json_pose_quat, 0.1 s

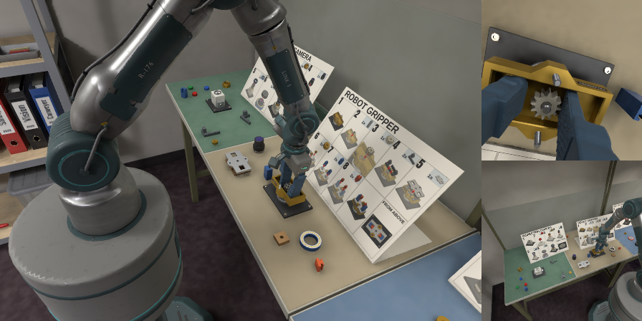R 516 -4 53, 0 12 -99, 3 99 12, 34. Base. Camera 102 -575 706, 33 70 -63, 91 -42 0
{"arm": {"position": [0.516, -0.004, 0.053], "rotation": [0.001, 0.013, 0.998, 0.060], "gripper": 0.034}, "base": [0.000, 0.000, 0.000]}

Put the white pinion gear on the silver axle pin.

{"arm": {"position": [0.516, -0.003, 0.060], "rotation": [0.001, 0.012, 0.998, 0.061], "gripper": 0.042}}
